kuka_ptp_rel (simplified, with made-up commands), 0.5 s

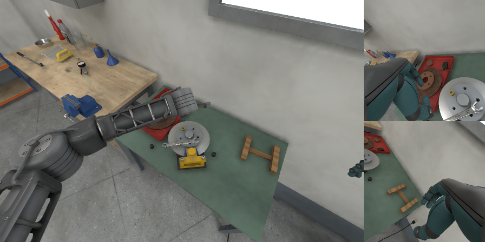R joints -22 53 52 128 68 -92 7, 377 -493 424, 0 0 -100, 100 -1 0, 51, tips 15 14 124, 23 80 125, 6 80 125, -10 40 66. L joints 83 17 -86 79 45 -83 81, 663 39 349, 3 0 -100, -95 -30 -3, 14, tips 17 -26 107, 17 -68 108, 6 -43 74, -10 -41 66. Torso joints 523. Base. Camera 234 5 860, 61 4 -79, 7 -100 0

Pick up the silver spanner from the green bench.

R: PTP_REL {A1 0.03, A2 0.01, A3 -0.10, A4 0.06, A5 -0.02, A6 0.05, A7 0.12}
R: GRIP(51.4)
L: PTP_REL {A1 0.03, A2 0.06, A3 0.00, A4 -0.02, A5 0.00, A6 0.03, A7 -0.08}
L: GRIP(14.6)
SET_base({forward 20.6, left 34.5, turn_left -2.98})
